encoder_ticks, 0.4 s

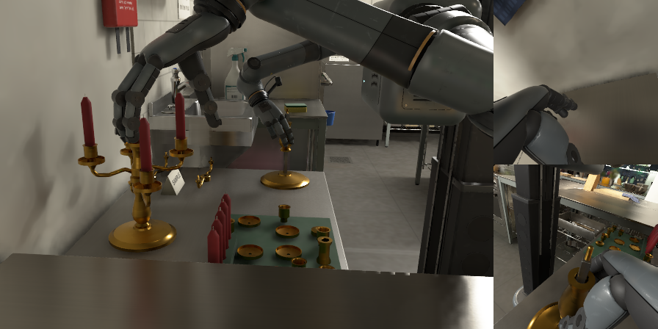R joints 12 87 -29 115 124 -89 -72, 312 -330 941, -42 -9 -90, -26 97 2, 36, tips 17 19 124, 26 71 125, 6 71 125, -14 43 56. L joints -14 76 31 126 57 -92 56, 461 489 1162, 0 0 -100, -82 -58 0, 96, tips 17 13 122, 29 -106 123, 6 -107 125, -18 -107 121. Torso joints 715. Base. Camera 321 1035 1280, 8 -95 -30, -100 -8 1
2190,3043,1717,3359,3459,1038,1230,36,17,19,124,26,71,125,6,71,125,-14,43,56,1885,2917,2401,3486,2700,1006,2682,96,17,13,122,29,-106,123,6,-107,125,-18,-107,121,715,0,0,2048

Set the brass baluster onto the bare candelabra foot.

2184,2965,1666,3308,3374,1057,1205,21,19,45,118,25,57,121,6,57,120,-13,43,56,1884,2916,2402,3487,2700,1006,2681,96,17,13,122,29,-106,123,6,-107,125,-18,-107,121,715,0,0,2048
